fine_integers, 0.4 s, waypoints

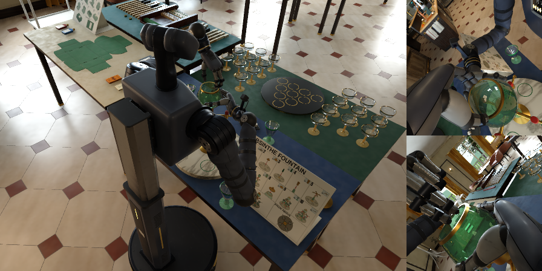R 337 72 375, -51 86 -4, 86 51 0, 96, tips 16 -14 121, 21 110 122, 4 106 125, -13 104 122, -28 101 104. L 343 78 446, 1 0 -100, -1 100 0, 63, tips 15 -9 125, 24 -87 125, 6 -87 125, -10 -41 64, -21 -39 58. Base. Camera -445 -698 1193, 50 52 -70, 73 -68 2
33685,7183,37521,-8258,-14485,-7988,9600,1624,-1434,12086,2132,10992,12207,370,10596,12501,-1261,10374,12207,-2791,10054,10439,34283,7845,44593,-218,31321,-36,6293,1498,-876,12461,2382,-8664,12531,612,-8676,12540,-976,-4055,6450,-2093,-3900,5832,0,0,0

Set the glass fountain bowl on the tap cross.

33699,7072,37504,-8282,-14468,-7965,9222,1549,-753,12170,2028,9756,12571,389,10072,12568,-1247,10173,12253,-2818,10183,10411,34158,7863,46329,-226,31318,1,9600,1502,1182,12380,2400,-10507,12435,615,-10607,12545,-976,-4056,6547,-2093,-3900,5932,15,1,-7
